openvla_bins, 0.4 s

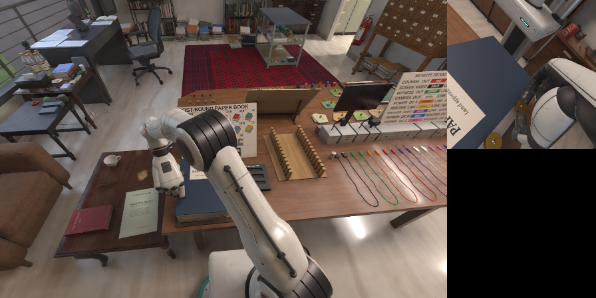R -194 186 813, 0 68 73, 39 67 -63, 9, tips 21 45 154, 25 86 157, 9 64 89, -15 61 79, -31 60 72. Base. Camera 802, 0 -68 -73

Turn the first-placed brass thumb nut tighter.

128 128 128 128 128 128 28 128 123 128 127 133 128 128 127 130 127 128 129 128 128 130 128 128 128
